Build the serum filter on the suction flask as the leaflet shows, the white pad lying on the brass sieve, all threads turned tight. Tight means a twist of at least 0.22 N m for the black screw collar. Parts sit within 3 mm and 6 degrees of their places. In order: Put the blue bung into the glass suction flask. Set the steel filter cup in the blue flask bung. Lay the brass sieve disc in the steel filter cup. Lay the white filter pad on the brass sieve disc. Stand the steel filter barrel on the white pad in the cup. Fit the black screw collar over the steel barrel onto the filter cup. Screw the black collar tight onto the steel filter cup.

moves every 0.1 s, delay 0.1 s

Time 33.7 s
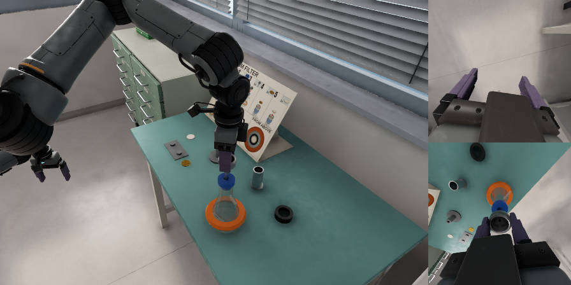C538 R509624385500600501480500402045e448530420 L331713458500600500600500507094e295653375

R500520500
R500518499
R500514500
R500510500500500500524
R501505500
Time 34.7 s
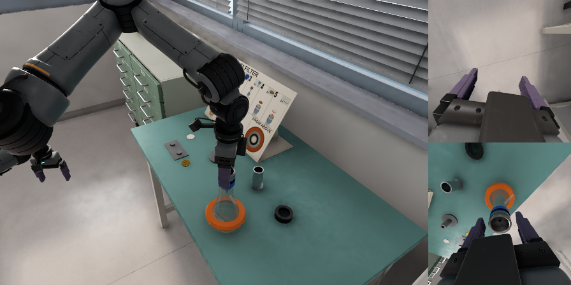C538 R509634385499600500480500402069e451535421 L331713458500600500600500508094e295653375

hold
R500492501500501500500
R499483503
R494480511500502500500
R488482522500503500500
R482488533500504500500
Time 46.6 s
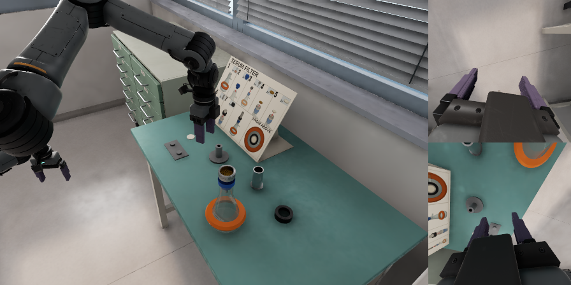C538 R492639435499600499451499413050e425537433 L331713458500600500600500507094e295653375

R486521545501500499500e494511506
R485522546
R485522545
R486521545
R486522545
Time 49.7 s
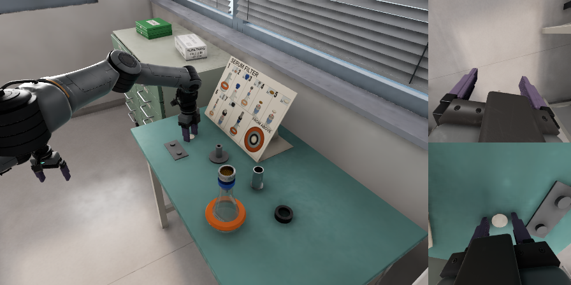C538 R474685494500600500451500413050e433583438 L331713458500600500600500507094e295652375

R500500501500500500479
hold
R500501500
hold
hold
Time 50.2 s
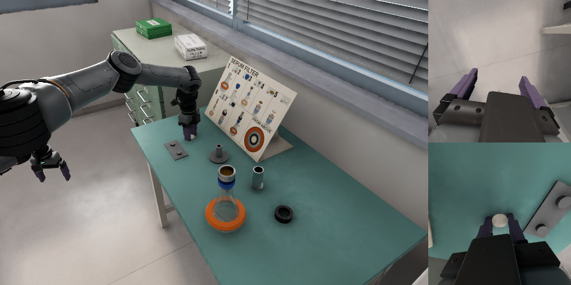C538 R474685494500600500451500413034e434583438 L331713458500600500600500508094e295652375

hold
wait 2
R501491499
R501482495
R504476487
R507473477
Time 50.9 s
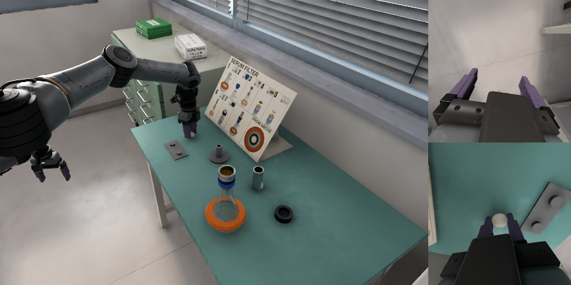C538 R474679492500600501451501413034e431579439 L331713458500600500600500508094e295652375

R510471466
R512471459
R513472457e488478501
R514473456e494477499
R514473455e495482499
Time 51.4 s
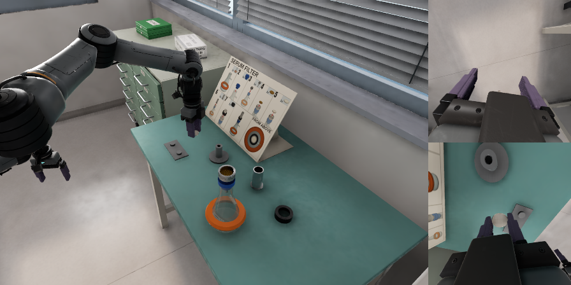C538 R482662469500600501451501413034e419563442 L330713458500600500600500508094e295653375

R513473454e499484498
R513473455e505475495
R514473455e508473493
R514473455e510474492
R514474455e512474490
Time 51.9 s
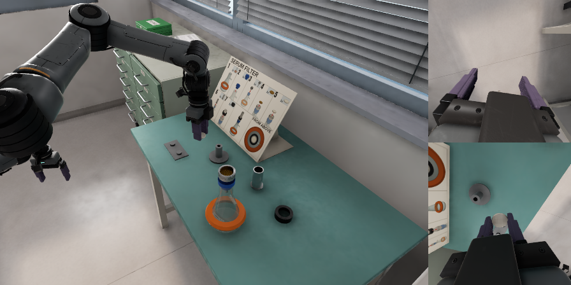C538 R490646444500600501451501413034e421550439 L331713458500600500600500507094e295653375

R514474455e513478490
R513473455e515475487
R513473455e516473485
R514474455e517480486
R514476454
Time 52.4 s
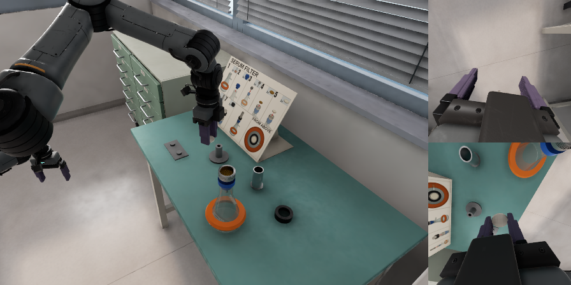C538 R498631419500600501451501413034e429537432 L331713458500600500600500507094e295653375

R514478454e520483484
R513484456e521479480
R513489459e521487483
R511495463
R510499467
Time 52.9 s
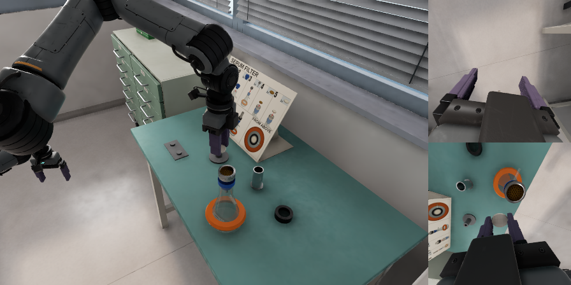C538 R505623396500600501451501413034e440530424 L331713458500600500600500507094e295653375

R508501472
R507503477
R505506485
R503508492
R501506497
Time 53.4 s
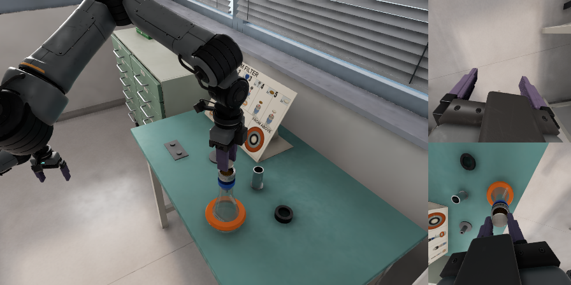C538 R509626385500600500451500413034e448532420 L331713458500600500600500507094e295653375

hold
R500500500
hold
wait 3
R500504500
R500508500
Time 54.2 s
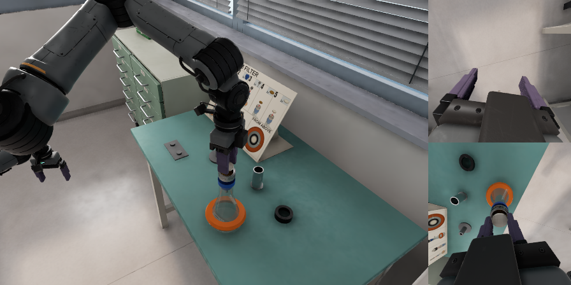C538 R509627385500600500451500413034e449533421 L331713458500600500600500508094e295653375

R500507500
R500504500
R500503500
R500503500500500501524
hold
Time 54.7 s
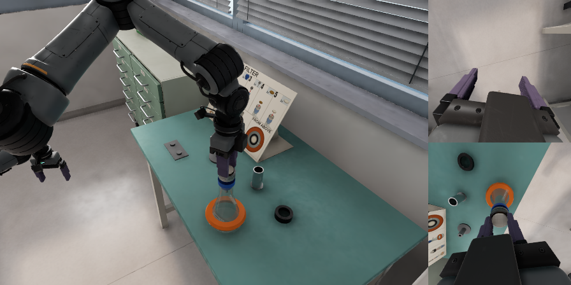C538 R509630385500600500451500413034e450534421 L331713458500600500600500508094e295653375

R500501500
hold
hold
hold
hold
hold
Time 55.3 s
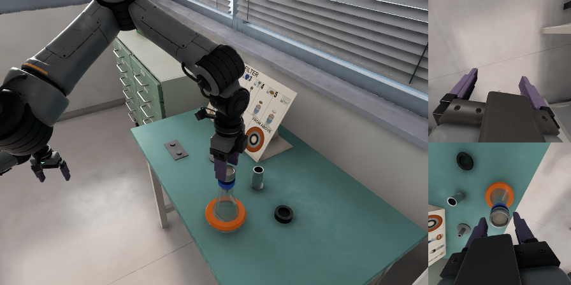C538 R509630385499600500451500413058e450534421 L331713458500600500600500508094e295653375

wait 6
R501491501
R503483503
R510483512
R517488522
R523497530e504497495
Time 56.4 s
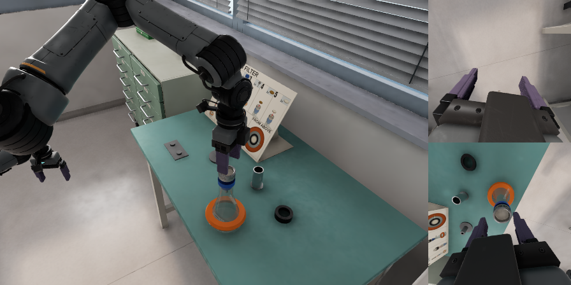C538 R511624387499600500451500413058e449531420 L330713458500600500600500507094e295653375

R527508535500500499503e510502494
R527518536
R526524534
R524529532
R522531529
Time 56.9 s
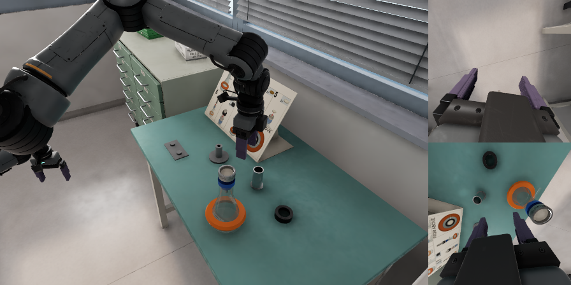C538 R526632408500600500451500413061e457537417 L331713458500600500600500507094e295653375

R520532525
R517531521
R512530517
R509528512
R505525506
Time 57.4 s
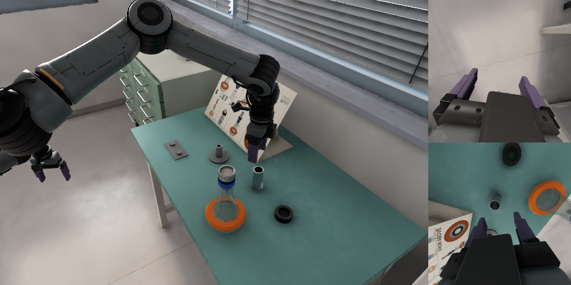C538 R535649420500600500451500413061e466549415 L331713458500600500600500508094e295653375

R503522502
R501517501
R500513500
R500507500
hold
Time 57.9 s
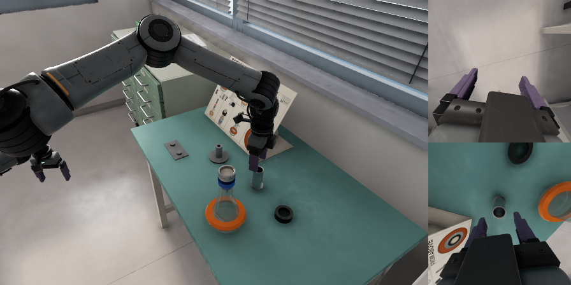C538 R536658421500600500451500413061e468555415 L331713458500600500600500508094e295653375

hold
hold
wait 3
R502508499
R504517498
R504520497e508512494
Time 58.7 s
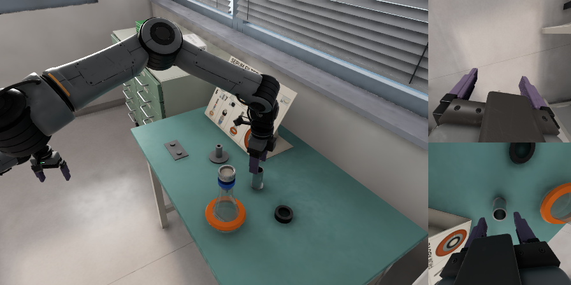C538 R537662421500600500451500413061e469558414 L331713458500600500600500508094e295653375

R502519499e507509494
R500515500e504508497
R500511500e502507499
R500506500e501505500
hold
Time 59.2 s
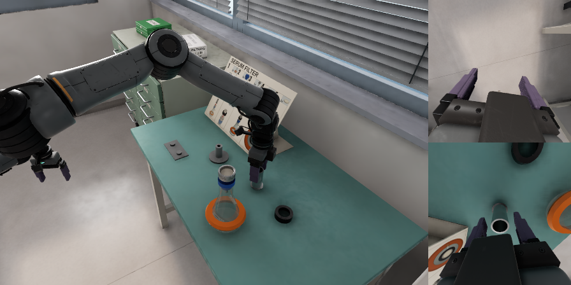C538 R537669420500600500451500413061e471561412 L331713458500600500600500507094e295653375

hold
R500500500500500500460
R500500500500500500460
R500500500500500500460
hold
R500500500500500500460
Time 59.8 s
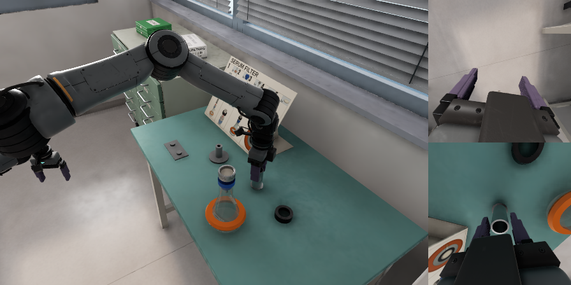C538 R537670420500600500451500413035e471562413 L331713458500600500600500508094e295653375

R500500500500500500465
hold
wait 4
R500491500
R499481499
R496471496
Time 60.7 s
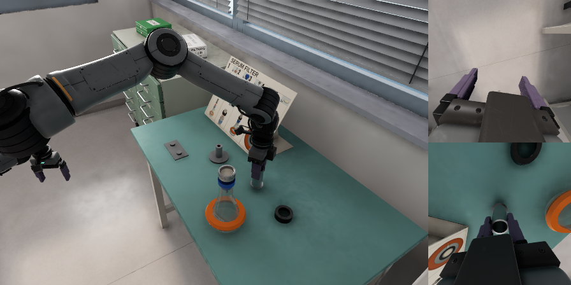C538 R537666420500600500451500413035e470559413 L330713458500600500600500508094e295653375

R493465491
R490459488
R487455484
R486453482e482467503
R485453482
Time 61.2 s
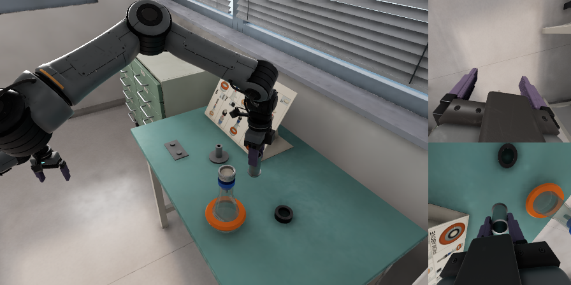C538 R532645414501600501451501413035e464547416 L330713458500600500600500508094e295653375

R485452481
R485452481
R484454480
R483457478
R481463477e482472492
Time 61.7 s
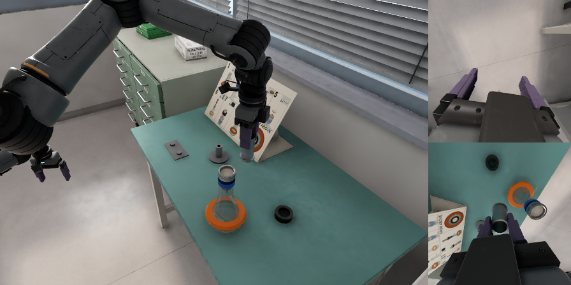C538 R522617401501600501451501413035e451529416 L331713458500600500600500507094e295653375

R480471476e482471489
R479482475e485483495
R479492475e490494502
R482499478e493499504
R486503482
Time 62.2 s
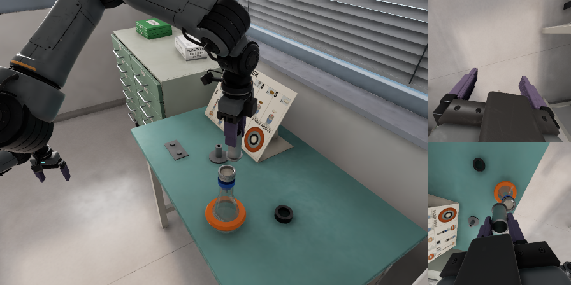C538 R512609388500600501451501413035e443520414 L330713458500600500600500508094e295653375

R491505488
R495507494
R498505497
hold
R500499500
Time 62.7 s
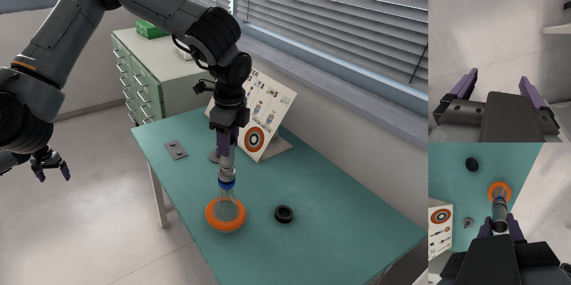C538 R509611384500600500451500413035e443522416 L330713458500600500600500508094e295653375

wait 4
R500504501
R500508501
R500510501
R500509501
R500507500
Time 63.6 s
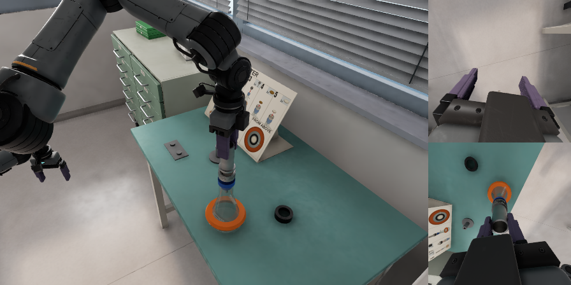C538 R509614385500600500451500413035e444523417 L330713458500600500600500508094e295653375

R500505500500500500524
R500503500
hold
hold
hold
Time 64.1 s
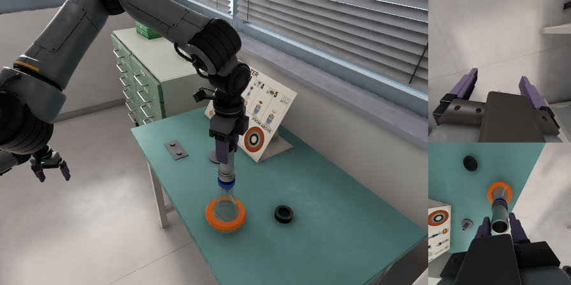C538 R509617385500600500451500413056e445525417 L331713458500600500600500508094e295653375

hold
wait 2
R500491500
R502482500
R511477501
R521477502
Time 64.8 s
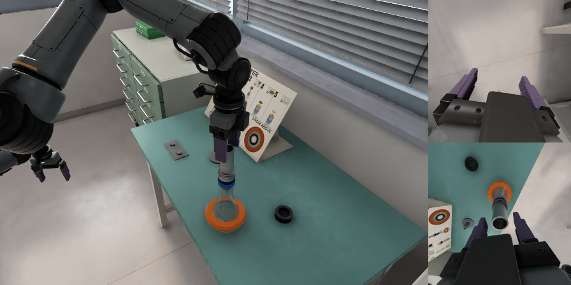C538 R509613385500600500451500413059e444523416 L330713458500600500600500508094e295653375

R534489502
R543504503e532503476
R543521504
R539533504500500500517
R534541503
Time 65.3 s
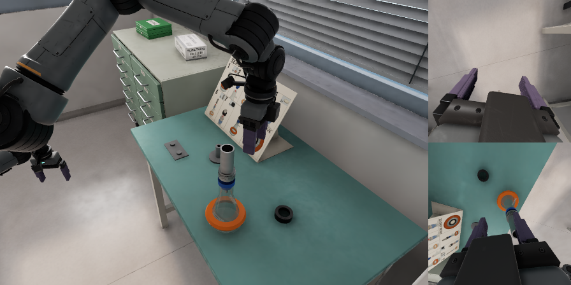C538 R528611387499600500451500413059e457523406 L331713458500600500600500507094e295653375

R531544503
R529545503
R527546503
R524547502
R522547502
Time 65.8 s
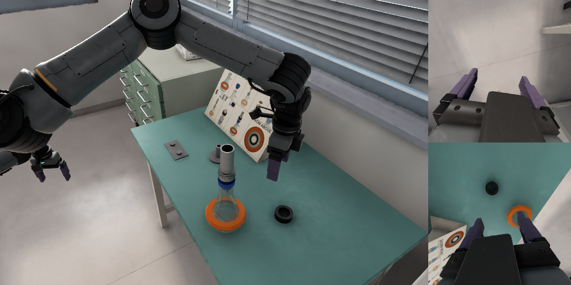C538 R546637389499600500451499413076e477543397 L331713458500600500600500508094e295653375

R517545501e518529485
R512542501
R508538501
R505534500
R502529500
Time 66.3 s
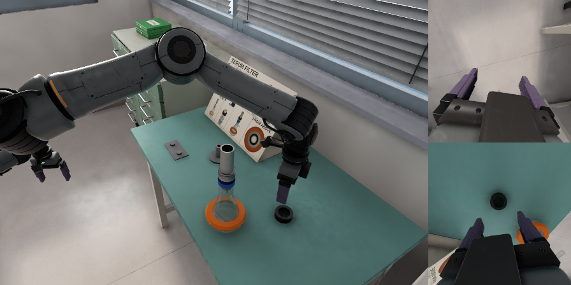C538 R554660390499600500451499413076e485558390 L331713458500600500600500508094e295653375

R500524500
R500518500
R500514500
R500507500
R500502500
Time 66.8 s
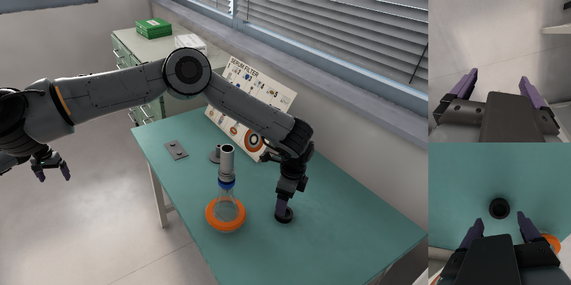C538 R554671390499600500451500413076e486564389 L331713458500600500600500508094e295653375

hold
hold
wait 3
R502508499
R503517497
R502520496
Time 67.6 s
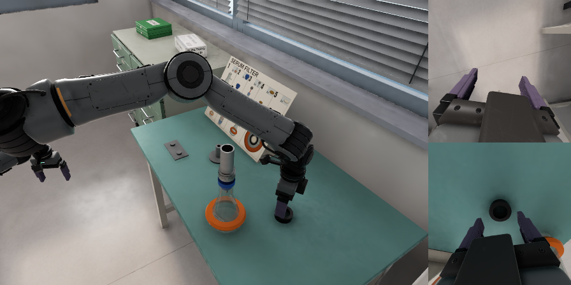C538 R554674389500600500451500413076e486565388 L331713458500600500600500508094e295653375

R501519498
R501515500
R501510501
R500505501
hold
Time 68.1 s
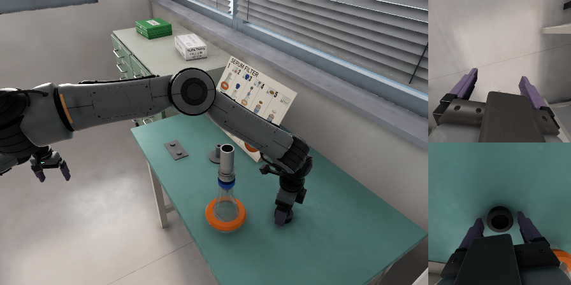C538 R555682389500600500451500413076e488572385 L331713458500600500600500508094e295653375

hold
R500500500500500500460
R500501500500500500460
R500501500500500500460
R500500500500500500460
R500500500500500500460
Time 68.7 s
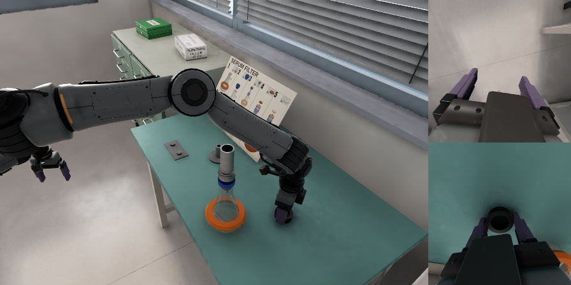C538 R555683389500600500451500413055e488572385 L331713458500600500600500508094e295653375

R500500500500500500490
R500500500500500500490
R500500500500500500490
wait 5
R500491500
R499480500
R495471501
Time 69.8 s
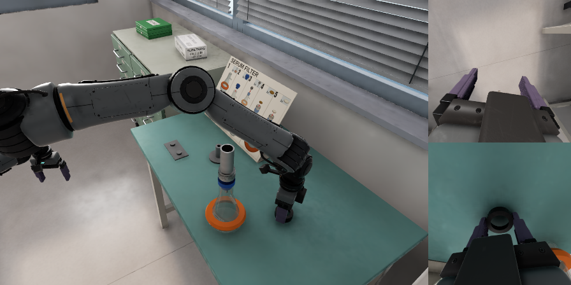C538 R555680389500600500451500413055e488571385 L330713458500600500600500507094e295653375

R491465499e492471515
R487459499e489465516
R484454498
R483451498
R482451499500498500500
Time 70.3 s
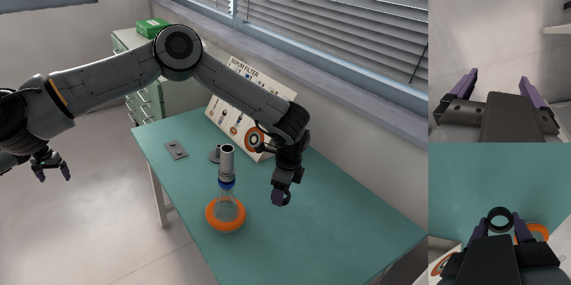C538 R547655388500600500451501413055e479550397 L331713458500600500600500508094e295653375

R482454499500491501500
R482457498500485501500
R483459498500482501500
R484459499499481501500
R483458499499481501500e482480509
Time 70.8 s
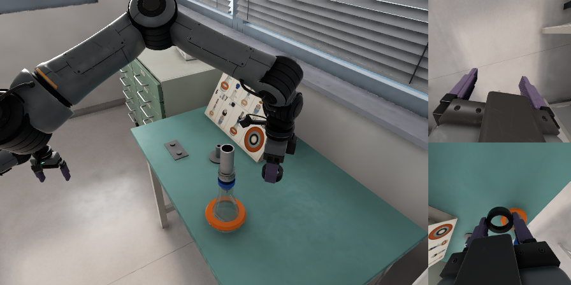C538 R538630387500600501476501403055e469538405 L331713458500600500600500507094e295653375

R483458500500482501500e480473503
R482459499500482501500e479470499
R479461498499481501500e476469498
R475465498499482500500e473473502
R471471498500483500500e471476503
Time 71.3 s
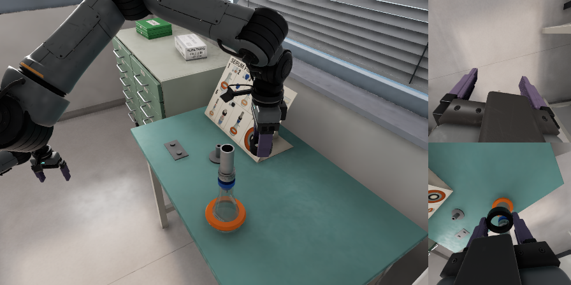C538 R528609386500600500507500400055e459524406 L331713458500600500600500507094e295653375

R469482498500485501500e473483507
R469492498499486501500e477493514
R472499498499488501500
R477503499500491501500
R484507499500493500500
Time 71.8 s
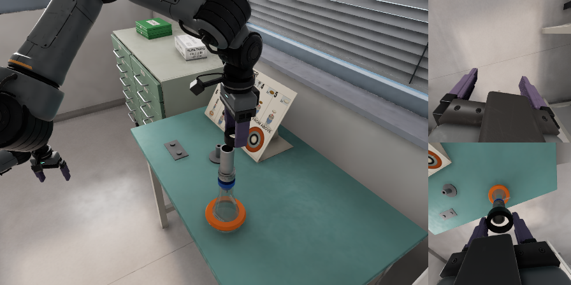C538 R512603385500600500533500406055e444517411 L330713458500600500600500508094e295653375

R492508499500495500500
R496505499
hold
hold
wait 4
R500505502
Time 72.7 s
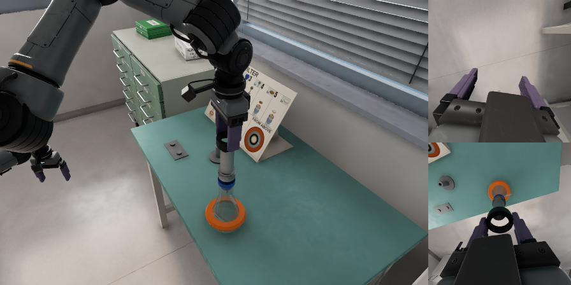C538 R509605384500600500539501408055e442519414 L331713458500600500600500508094e295653375

R500510503
R500514502
R500517500
R500522500
R500526500
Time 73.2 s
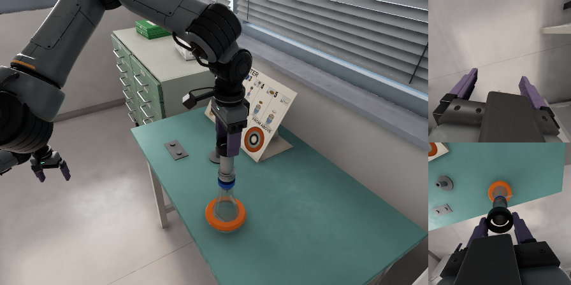C538 R509612385499600500539501408055e444524417 L331713458500600500600500507094e295653375

R500527500
R500527500
R500524500e506509502
R500519500
R500514500
